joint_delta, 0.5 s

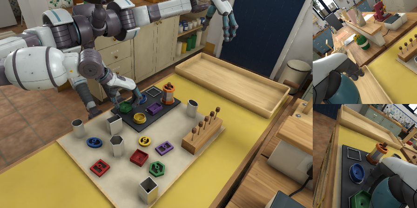R joints 139 65 -95 127 100 -55 -6, 601 -146 56, 1 -1 -100, 39 92 0, 47, tips 21 23 153, 30 90 155, 6 90 155. L joints 149 67 -76 114 86 -91 44, 674 323 295, 0 0 -100, -100 4 0, 119, tips 21 14 152, 30 -130 154, 6 -130 154. Torso joints 267. Camera 1202 -523 651, -56 52 -64, 66 75 4

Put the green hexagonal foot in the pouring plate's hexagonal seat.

R494499498503487504506498t500500500i500500500
